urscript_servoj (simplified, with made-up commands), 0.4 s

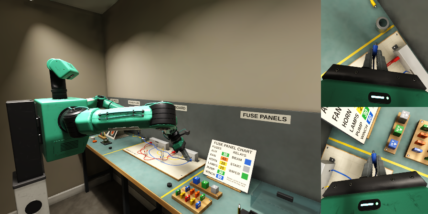R joints 103 59 -124 105 -121 77 -66, 606 -458 121, 27 -46 -85, -86 -51 0, 12. L joints 96 27 -112 93 -117 84 -63, 690 187 133, 39 38 -84, 71 -70 0, 12. Torso joints 694. Base. Camera -134 -1051 563, 66 74 -13, 74 -67 -3
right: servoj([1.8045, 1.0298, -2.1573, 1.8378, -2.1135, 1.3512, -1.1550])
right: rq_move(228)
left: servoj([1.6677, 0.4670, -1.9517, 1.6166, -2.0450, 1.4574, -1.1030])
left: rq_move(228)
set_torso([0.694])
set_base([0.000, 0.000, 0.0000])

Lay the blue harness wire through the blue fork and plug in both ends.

right: servoj([1.7255, 0.9990, -2.1665, 1.7977, -2.1703, 1.2944, -1.1066])
right: rq_move(255)
left: servoj([1.6012, 0.4430, -1.9787, 1.5710, -2.0979, 1.4042, -1.0887])
left: rq_move(255)
